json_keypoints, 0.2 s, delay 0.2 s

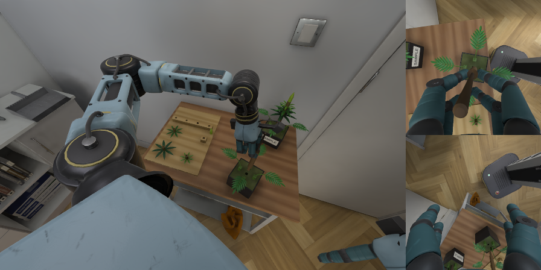R 339 -137 249, 0 0 -100, -87 50 0, 112, tips 19 -66 131, 19 66 131, -19 66 131, -19 -66 131. L 407 173 218, 10 -27 -96, -93 -36 0, 9, tips 19 12 129, 19 -14 130, -19 -6 131, -19 3 130. Base. Head 49 50. Camera 104 58 636, 43 49 -76, 75 -66 0
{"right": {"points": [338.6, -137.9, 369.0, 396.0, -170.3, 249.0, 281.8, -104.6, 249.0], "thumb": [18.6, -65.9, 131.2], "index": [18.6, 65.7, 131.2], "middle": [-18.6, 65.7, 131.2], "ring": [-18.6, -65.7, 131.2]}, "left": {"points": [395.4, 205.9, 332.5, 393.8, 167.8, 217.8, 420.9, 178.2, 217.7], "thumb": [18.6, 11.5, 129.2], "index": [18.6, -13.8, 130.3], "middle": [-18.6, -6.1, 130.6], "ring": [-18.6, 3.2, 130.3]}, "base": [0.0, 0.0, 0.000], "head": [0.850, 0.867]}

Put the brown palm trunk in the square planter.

{"right": {"points": [338.7, -137.5, 369.0, 396.1, -170.0, 249.0, 281.9, -104.3, 248.9]}, "left": {"points": [394.9, 206.6, 313.3, 397.5, 169.8, 198.6, 416.2, 176.9, 198.5], "thumb": [18.6, -12.7, 115.4], "index": [18.6, 24.0, 103.8], "middle": [-18.6, 31.1, 100.1], "ring": [-18.6, -33.2, 98.9]}, "base": [0.0, 0.2, 0.000]}
